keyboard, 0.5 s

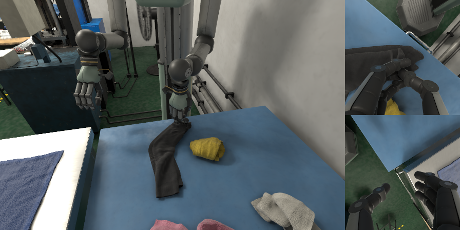R -326 396 582, -7 93 -37, -18 -37 -91, 50, tips 0 -35 145, 23 32 146, 0 33 147, -23 33 146. L 31 489 593, 5 100 8, 71 -9 69, 0, tips 0 0 141, 23 6 141, 0 -15 149, -23 8 141. Base. Camera 1378, -1 62 78, 100 2 0

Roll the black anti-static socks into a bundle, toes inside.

L> a10 f6 s11 i7 l3
